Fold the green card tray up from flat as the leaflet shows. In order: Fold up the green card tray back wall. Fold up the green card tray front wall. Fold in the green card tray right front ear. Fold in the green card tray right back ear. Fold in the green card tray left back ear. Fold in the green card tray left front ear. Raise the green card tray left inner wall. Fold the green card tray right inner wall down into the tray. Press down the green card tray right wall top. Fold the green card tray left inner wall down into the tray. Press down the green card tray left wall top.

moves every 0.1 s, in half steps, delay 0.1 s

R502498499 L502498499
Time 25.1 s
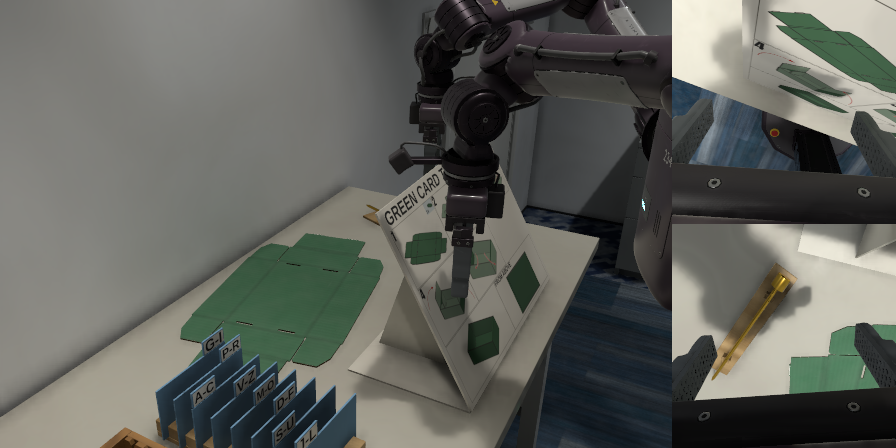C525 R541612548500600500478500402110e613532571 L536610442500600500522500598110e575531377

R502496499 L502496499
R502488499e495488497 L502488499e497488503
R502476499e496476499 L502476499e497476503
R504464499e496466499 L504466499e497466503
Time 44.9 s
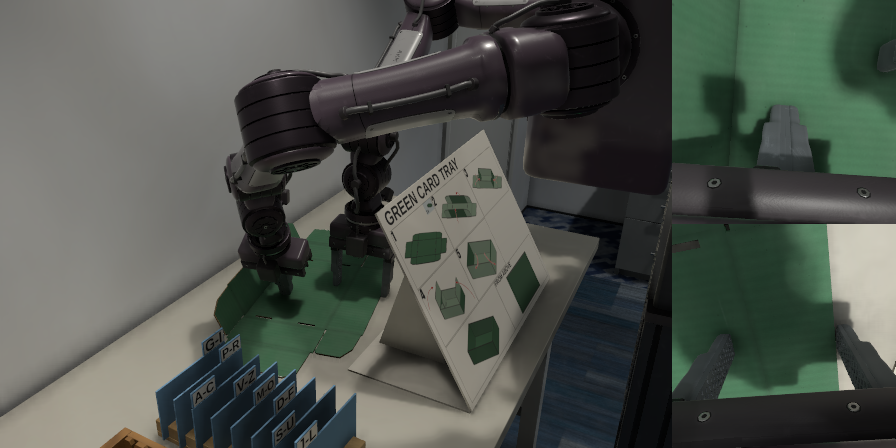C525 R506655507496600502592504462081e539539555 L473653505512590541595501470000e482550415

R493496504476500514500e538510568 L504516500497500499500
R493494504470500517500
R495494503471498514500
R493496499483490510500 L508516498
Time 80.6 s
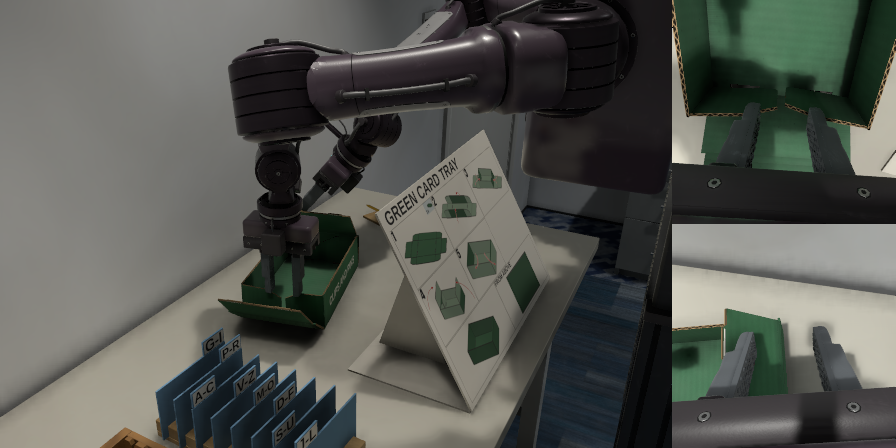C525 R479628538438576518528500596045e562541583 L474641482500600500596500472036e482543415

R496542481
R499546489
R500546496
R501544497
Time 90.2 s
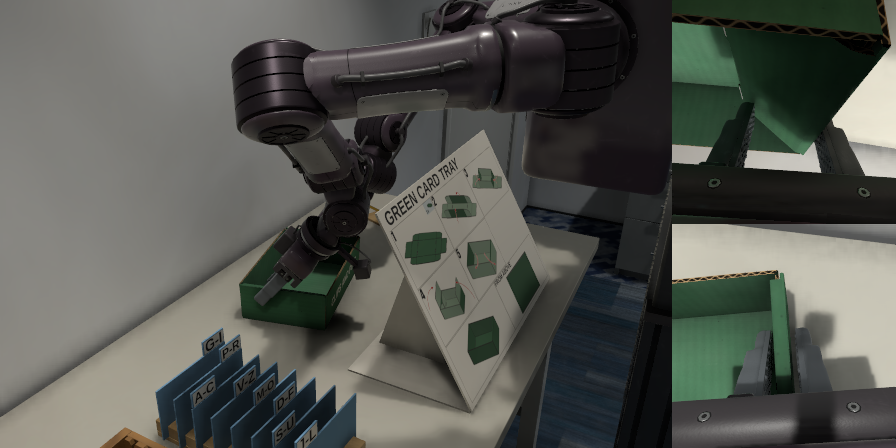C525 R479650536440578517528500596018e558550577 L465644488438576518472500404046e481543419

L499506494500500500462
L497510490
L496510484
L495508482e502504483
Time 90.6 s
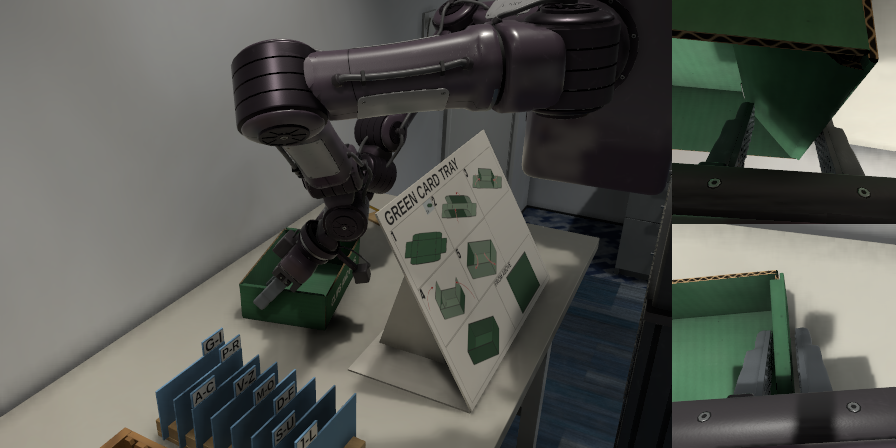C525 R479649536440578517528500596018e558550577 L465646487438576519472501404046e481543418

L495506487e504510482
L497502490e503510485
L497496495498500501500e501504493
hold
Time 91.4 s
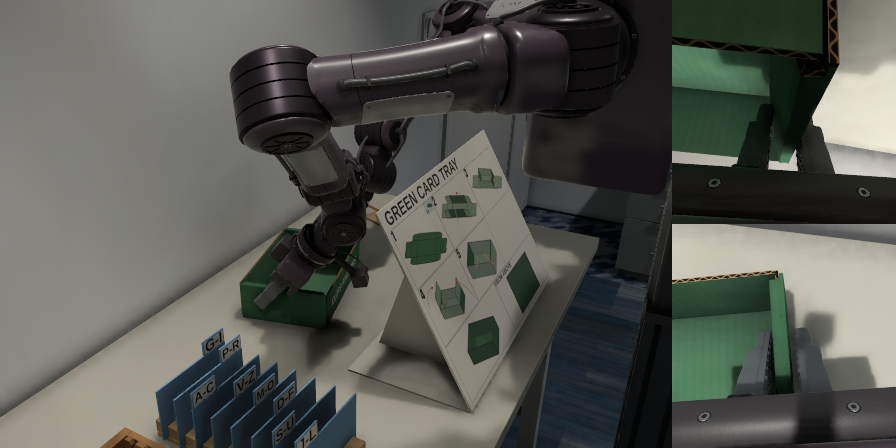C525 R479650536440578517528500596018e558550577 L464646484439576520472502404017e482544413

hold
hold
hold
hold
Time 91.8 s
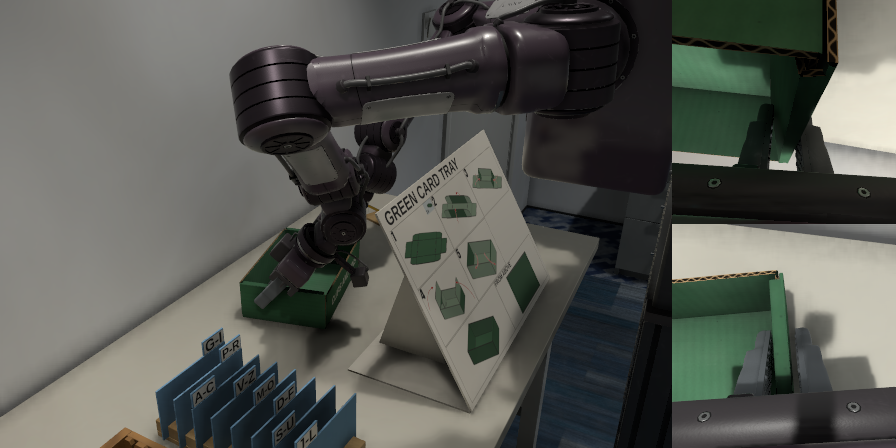C525 R479650536440578517528500596018e558550577 L464646484439576519472502404016e482544413

hold
hold
L499498498
hold
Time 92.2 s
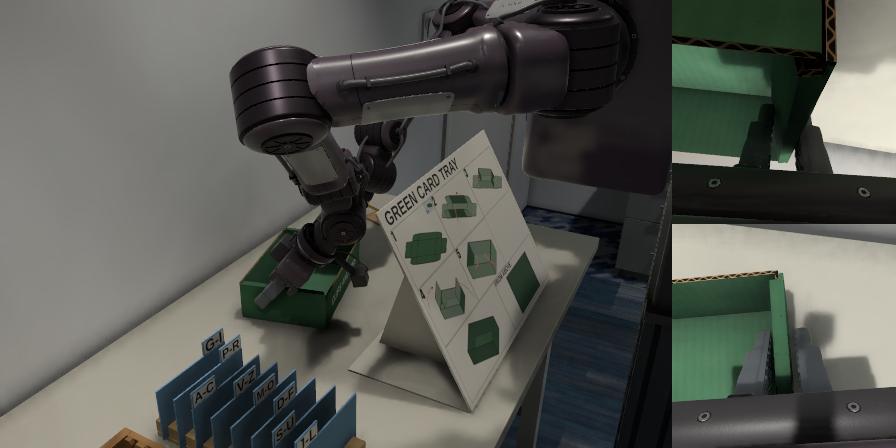C525 R479650536440578517528500596018e558550577 L464646484438576519472501404015e482544413

L500498500
hold
hold
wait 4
L500500500
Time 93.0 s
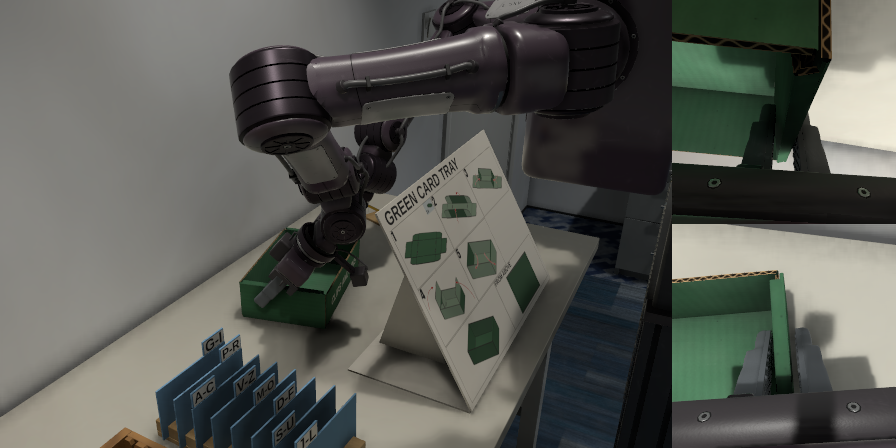C525 R479650536440578517528500596018e558550577 L464645484438576519472501404013e482544413

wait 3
L500498500
hold
L500498500
hold
L502498499
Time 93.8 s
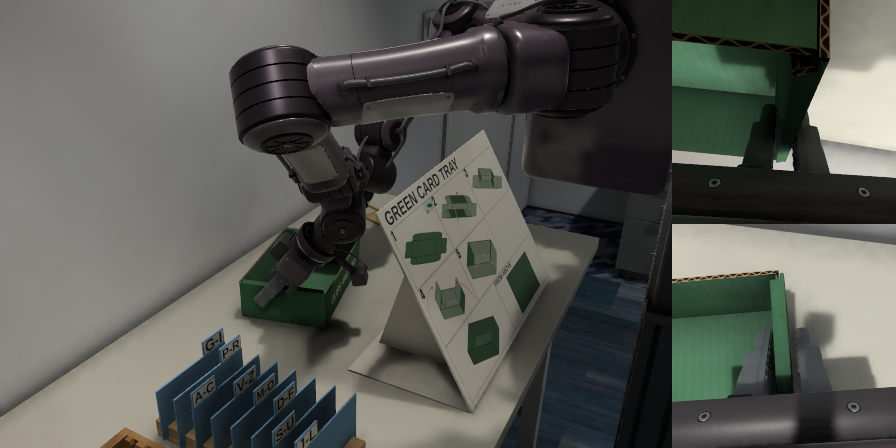C525 R479650536440578517528500596018e558550577 L464645484438576519472501404012e482544413

hold
hold
hold
L501498502
L501496502498500501492
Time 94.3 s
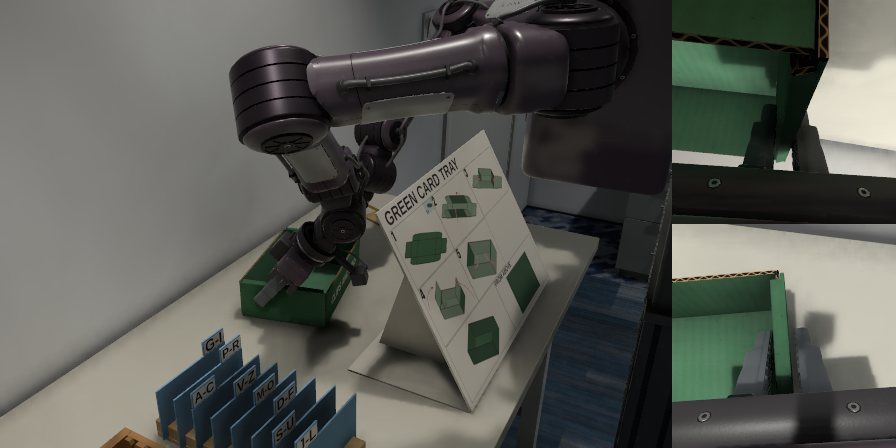C525 R479650536440578517528500596018e558550577 L464645484438576519472501404011e482544413

hold
hold
L500498500500500500500
hold
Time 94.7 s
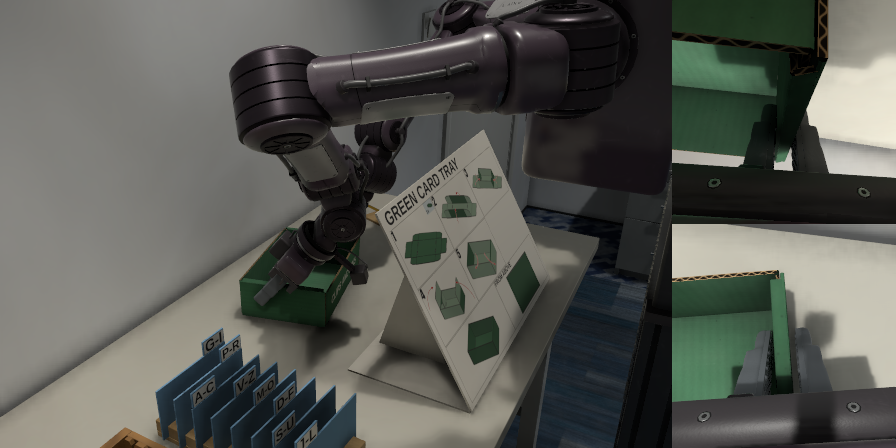C525 R479650537440578517528500596018e558550578 L464645484438576518472500404011e482544413

L501498502500500500497
hold
hold
L503512501
L503524501
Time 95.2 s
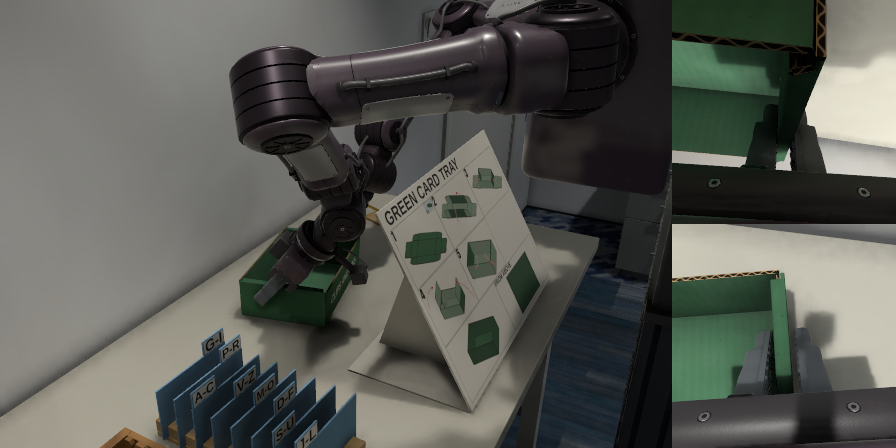C525 R479650537440578517528500596018e558550578 L464645484438576518472499404009e482544413

L503524501
L504526503
L503532501
L504534503
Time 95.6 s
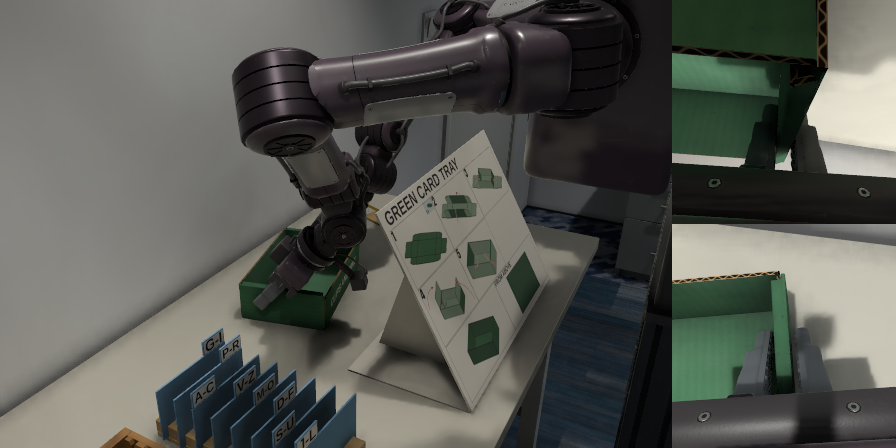C525 R479649536440578517528500596018e557550577 L463647484437576519472500404010e482545414

L505532502
L503534501502500499506e501518502
L503532501501500502504
hold
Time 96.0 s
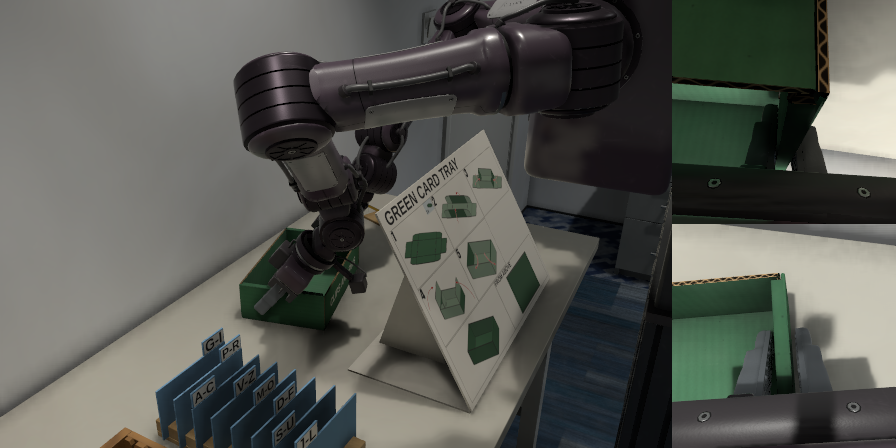C525 R479649536440578517528500596018e557550577 L464649484439577518472500404010e482546414

hold
hold
hold
hold
hold
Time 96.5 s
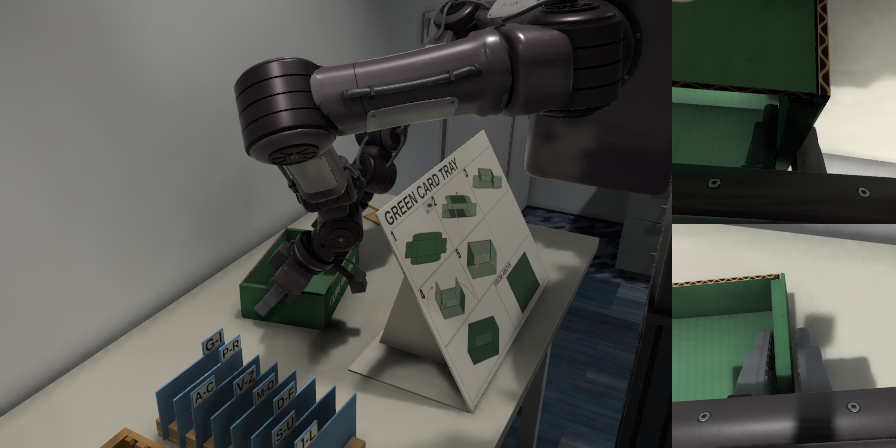C525 R479649536440578517528500596018e557550577 L464650484440578517472500404009e482547414

R498502501500500500500 L498500501500500500500
hold
L499500503
hold
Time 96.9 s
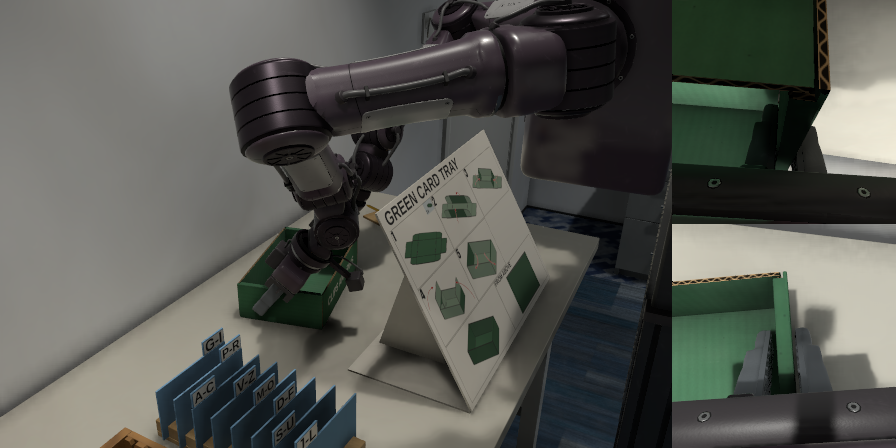C525 R479650537442580516528501596018e557550577 L463650484441579517472500404010e482547413

hold
hold
hold
R503498501500500500500 L503498501
hold
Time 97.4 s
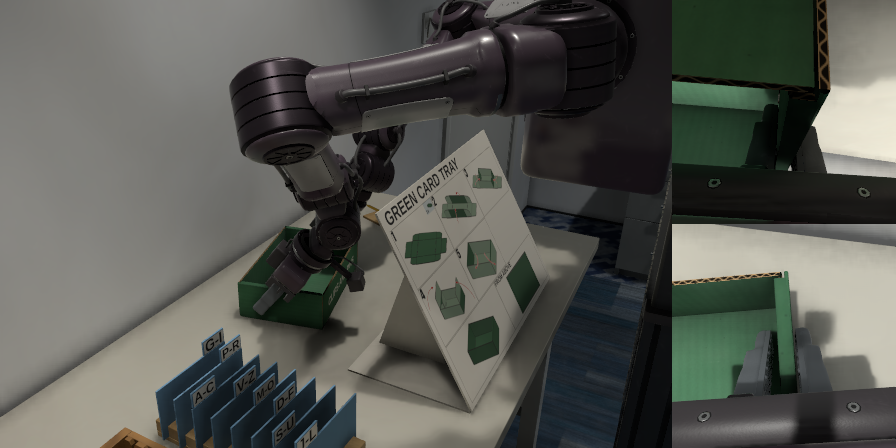C525 R479649536441579517528500596018e557550577 L463649484441579517472500404009e482546413

hold
hold
R502500499
R502500499500500500533 L502500499500500500540
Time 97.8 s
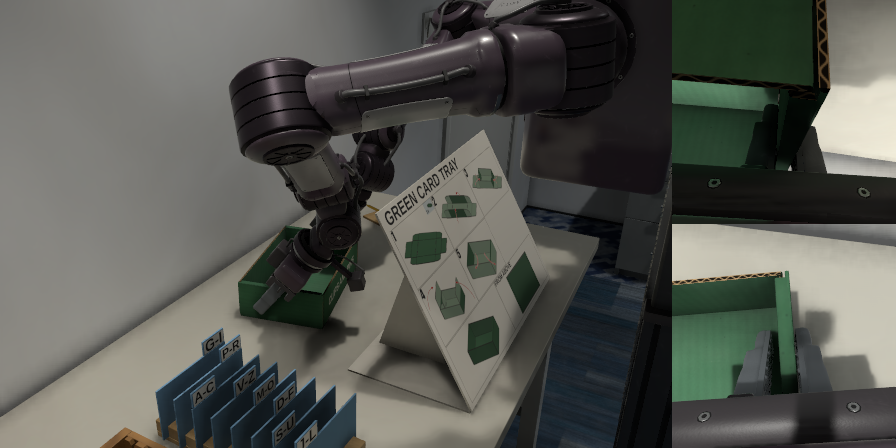C525 R479649536441579517528500596018e558550577 L463649484440578517472500404009e482547413

L502500499500500500540
L502500499500500500540
L502498499500500500540
L502498499498500501540
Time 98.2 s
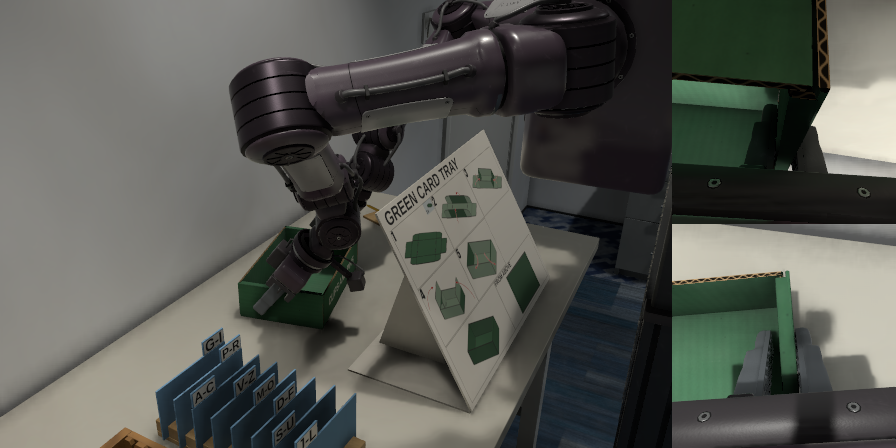C525 R479649536441579517528500596018e557550577 L463649484441579518472501404010e482546413

hold
hold
hold
R502498499501500502500
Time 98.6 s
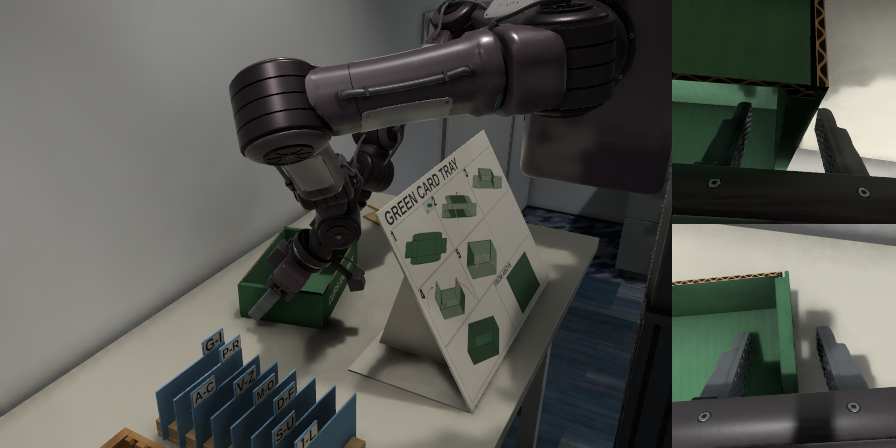C525 R479649536441579517528500596051e557550577 L463649484440579517472500404050e482547413

R503490501502500508500 L503496498503500505500
R505476502502500508500 L506488499504500507500
R507450501 L506458499
R504424500 L504424500500500500500
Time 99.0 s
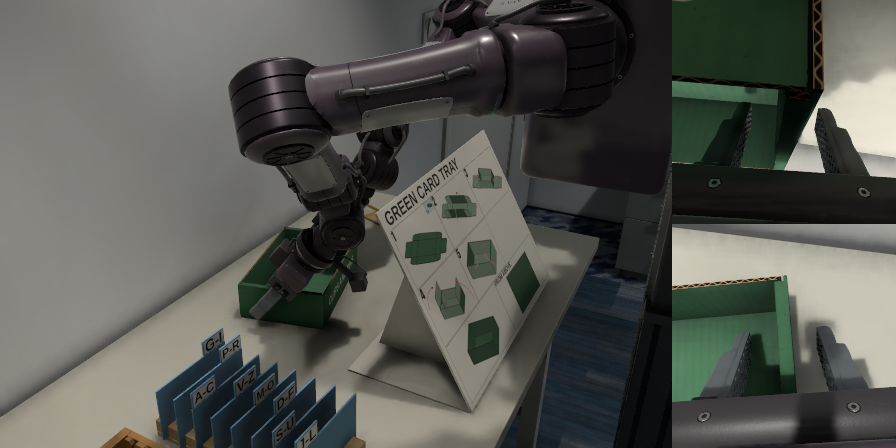C525 R479646536438577518528500596051e558549578 L464647484439577518472500404050e482546412

R503414501499500489500 L502412499497500490500
R500418500494500476500e493458499 L502414499494500481500e499458487
R498422501488500463500 L498416501488500466500
R498424501488500454500 L496420500485500453500
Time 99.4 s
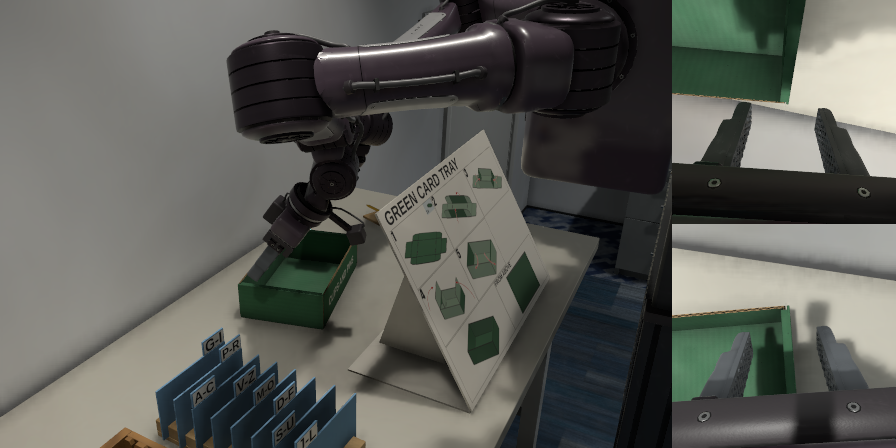C525 R479627536448584515528500596051e560541581 L464628484447583516472501404050e483539407

R500434500489500456500 L497430499486500455500
R503448498489502465500 L502446499489500465500e499460519
R503470498494502481500 L503468501494498481500
R504490500499500494500 L504486503
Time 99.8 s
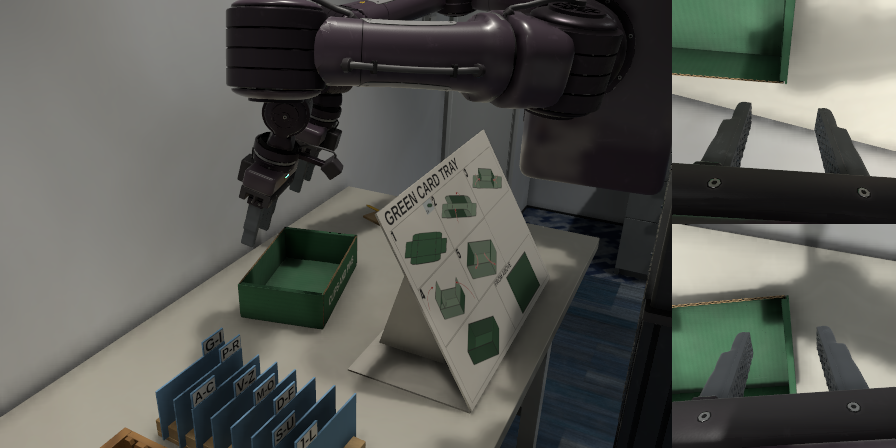C525 R478614537474596507528500596051e554532576 L463615484474596508472500404050e483530407

L504498500499500498500
R503498501
hold
hold
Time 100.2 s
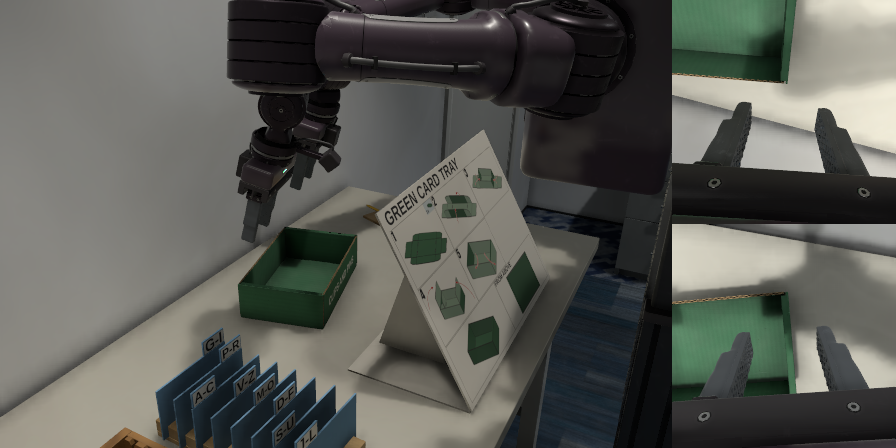C525 R479614537475597507528500596051e554531575 L463614484475597508472500404050e483528408

L503498501
hold
R504500503 L505496502
hold
hold
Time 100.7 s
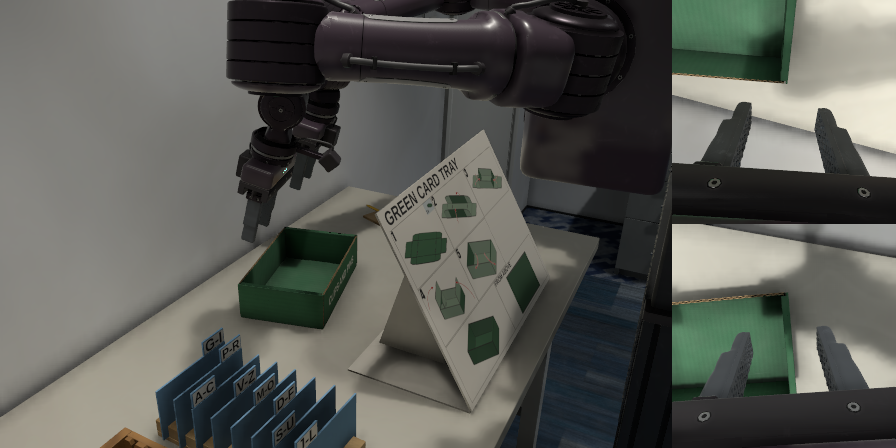C525 R479614537475596508528500596051e554531575 L463614484475597507472500404050e483528408

hold
hold
hold
hold
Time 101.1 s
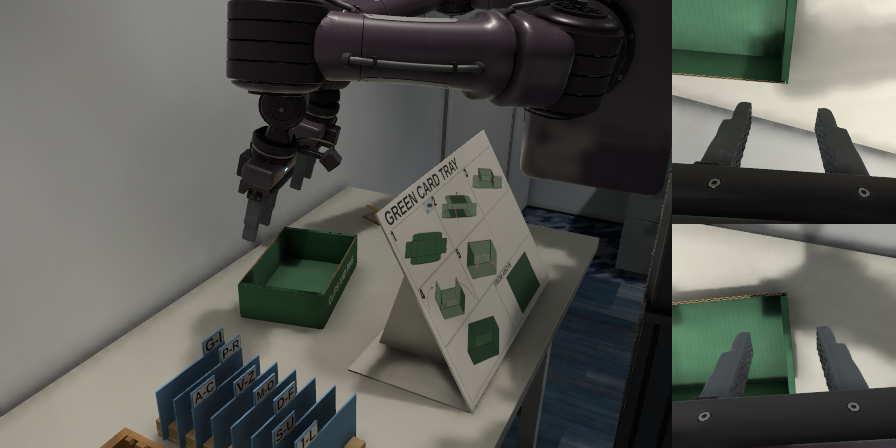C525 R479614537475596508528500596051e554532575 L463614484475597507472500404050e483528408

hold
hold
hold
hold
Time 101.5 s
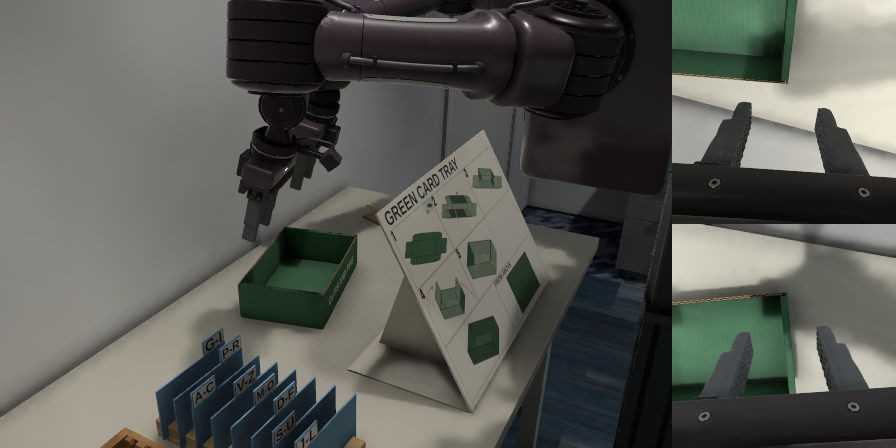C525 R479614537475596508528500596051e554532575 L463614484475597507472500404050e483528408

done
